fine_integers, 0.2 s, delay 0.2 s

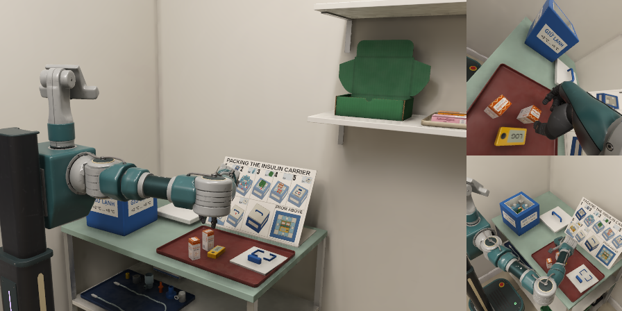R 438 -262 106, 11 -3 -99, 27 96 0, 25, tips 15 19 124, 15 74 125, 7 44 74, -10 40 66, -22 39 59. Base. Camera -716 -1089 677, 83 52 -22, 54 -84 2
43753,-26230,10598,4086,30038,-234,2520,1514,1886,12430,1495,7442,12516,661,4371,7373,-961,4025,6583,-2171,3902,5924,0,0,0

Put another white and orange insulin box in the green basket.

43753,-26294,7951,4153,30032,-232,2567,1531,1833,12429,1494,7450,12514,658,4377,7376,-967,4082,6538,-2120,3979,5862,-5,-4,4
